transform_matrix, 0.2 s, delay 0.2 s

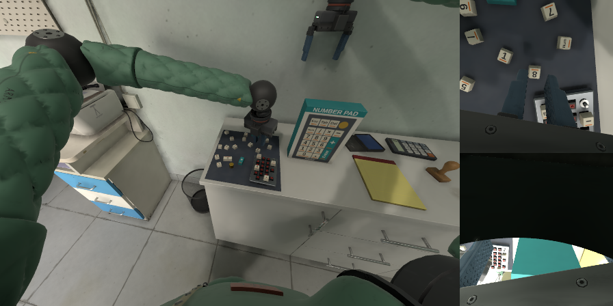R 742 -406 326, 0 0 -100, 0 -100 0, 110. L 607 -184 61, 15 -14 -98, -67 -74 1, 21. Camera 143 -13 467, 71 -7 -70, -11 -99 0
right matrix: 1.000 0.000 -0.002 0.742 0.000 -1.000 0.001 -0.406 -0.002 -0.001 -1.000 0.326; gripper: 0.110
left matrix: 0.727 -0.670 0.147 0.607 -0.655 -0.742 -0.140 -0.184 0.203 0.006 -0.979 0.061; gripper: 0.021

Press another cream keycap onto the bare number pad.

right matrix: 1.000 0.000 -0.001 0.741 0.000 -1.000 0.001 -0.407 -0.001 -0.001 -1.000 0.326
left matrix: 0.591 -0.796 0.127 0.651 -0.779 -0.605 -0.166 -0.166 0.209 -0.001 -0.978 0.045
